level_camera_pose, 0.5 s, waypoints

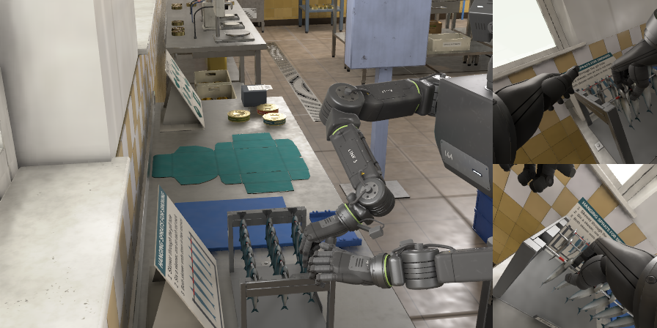R 131 734 1174, -25 97 -3, -96 -26 -10, 4, tips 12 28 104, 13 53 107, 5 37 62, -9 34 54, -19 33 48. L 150 696 1056, -44 78 45, 85 52 -6, 0, tips 54 -80 67, 20 -67 88, 4 -71 93, -11 -66 89, -27 -57 76. Base. Camera 890, -1 39 92, 100 2 0
R533683544475597497404474490004t500500500i500500500m500500500r500500500l500500500 L538674514456578545585552494000t500500500i500500500m500500500r500500500l500500500 B500500500

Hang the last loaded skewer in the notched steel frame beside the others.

R533683543474597498404474489002t500501500i500498498l501500501 L537674514m500501500
